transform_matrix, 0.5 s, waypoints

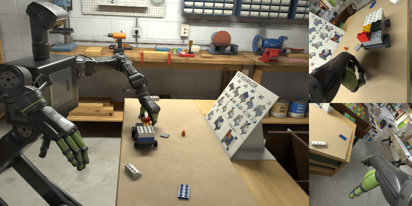R 354 -421 188, 0 0 -100, 100 0 0, 96, tips 15 -12 123, 21 106 124, 4 106 125, -13 107 122, -28 104 102. L 415 212 18, 0 0 -100, -88 48 0, 4, tips 18 -33 106, 18 -59 108, 6 -44 63, -10 -42 56, -22 -41 51. Base. Camera 710 -975 563, -21 92 -33, 97 24 5
right matrix: 0.000 1.000 -0.001 0.354 1.000 0.000 0.000 -0.421 0.000 -0.001 -1.000 0.188; gripper: 0.096; thumb: 0.015 -0.012 0.123; index: 0.021 0.106 0.124; middle: 0.004 0.106 0.125; ring: -0.013 0.107 0.122; little: -0.028 0.104 0.102
left matrix: -0.478 -0.878 -0.002 0.415 -0.878 0.478 0.000 0.212 0.001 0.001 -1.000 0.018; gripper: 0.004; thumb: 0.018 -0.033 0.106; index: 0.018 -0.059 0.108; middle: 0.006 -0.044 0.063; ring: -0.010 -0.042 0.056; little: -0.022 -0.041 0.051
base: 0.000 0.000 0.000

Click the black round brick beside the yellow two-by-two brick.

right matrix: 0.000 1.000 -0.001 0.355 1.000 0.000 0.000 -0.420 0.000 -0.001 -1.000 0.188
left matrix: -0.478 -0.878 -0.003 0.415 -0.878 0.478 0.000 0.210 0.001 0.003 -1.000 0.050; gripper: 0.000; thumb: 0.018 -0.040 0.103; index: 0.019 -0.051 0.104; ring: -0.010 -0.043 0.056; little: -0.022 -0.042 0.051
